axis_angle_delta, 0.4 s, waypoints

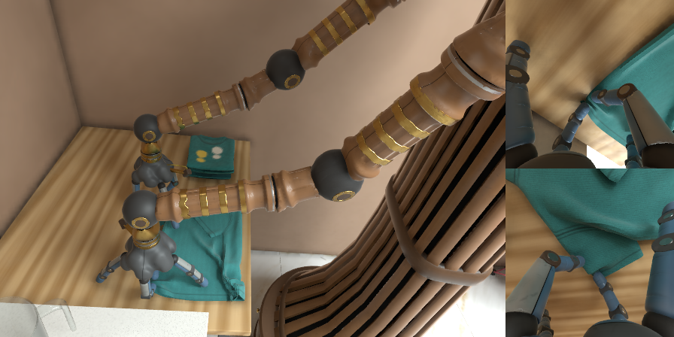R 725 -58 18, -1 0 -100, 74 67 -1, 29, tips 0 -26 178, 146 0 158, 0 23 177, -145 0 158. L 635 235 15, 0 0 -100, 13 -99 0, 13, tips 0 18 173, 133 0 167, 0 -14 171, -134 0 167. Camera 415 692 827, 1 -77 -63, -99 -10 12

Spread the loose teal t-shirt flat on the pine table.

right position: 0.0 0.0 -0.2; rotation: 0.71 -0.68 0.21 0.3; gripper: 0.9; thumb: 0.0 0.7 -0.3; index: -1.4 0.0 1.1; middle: 0.0 -1.2 -0.4; ring: 1.3 0.0 1.1
left position: 0.2 0.0 -0.2; rotation: 0.74 0.64 0.19 0.4; gripper: 0.8; thumb: 0.0 -0.2 0.0; index: -1.3 0.0 0.8; middle: 0.0 0.2 0.0; ring: 1.4 0.0 0.8
